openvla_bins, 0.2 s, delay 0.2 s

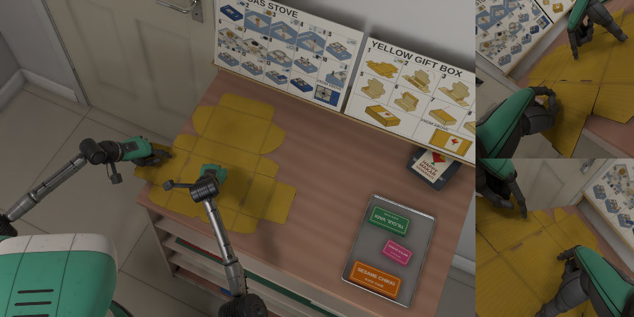R -86 88 1582, 2 50 86, 9 -86 50, 72, tips 15 -12 123, 15 106 124, 6 44 74, -10 40 66, -22 39 60. L -271 17 1641, 18 41 89, -84 53 -7, 0, tips 32 -78 94, 29 -110 121, 5 -40 64, -10 -37 59, -22 -38 55. Base. Camera 1437, -2 -49 -87

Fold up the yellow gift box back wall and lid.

128 128 128 128 128 128 191 128 128 128 128 128 128 128 128 128 128 128 128 128 128 128 128 128 128 128 128 128 0 128 128 128 128 128 128 128 128 128 128 128 128 128 128 128 128 128 128
